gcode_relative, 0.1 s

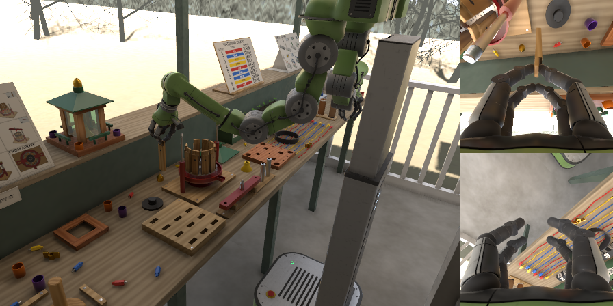R 112 -583 202, 0 0 -100, 72 69 0, 35, tips 18 -26 147, 18 26 147, -18 26 147, -18 -26 147. L 596 356 266, 40 -5 -92, 14 99 1, 2, tips 18 9 147, 18 -9 147, -18 -7 146, -18 4 146. Base. Camera -249 1187 785, 48 -76 -44, -83 -55 5

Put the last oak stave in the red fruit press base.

T1 G91 G1 X0.0 Y0.0 Z0.0 A0.0 B0.0 C0.0 S35.8
T2 G91 G1 X5.3 Y-17.3 Z2.1 A0.2 B0.0 C-8.6 S0.0
